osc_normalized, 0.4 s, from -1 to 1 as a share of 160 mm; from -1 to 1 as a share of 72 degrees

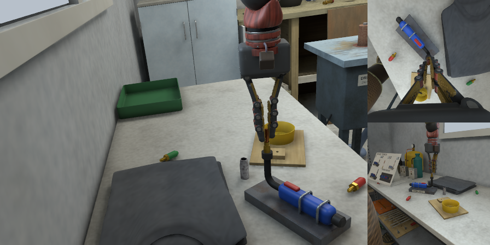R 682 -73 948, 0 0 -100, 85 -53 0, 7. Camera 1091 444 1264, -37 -84 -40, -89 45 -12

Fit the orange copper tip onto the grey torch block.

[-0.013, 0.010, 0.008, -0.002, -0.001, -0.277, 1.00]
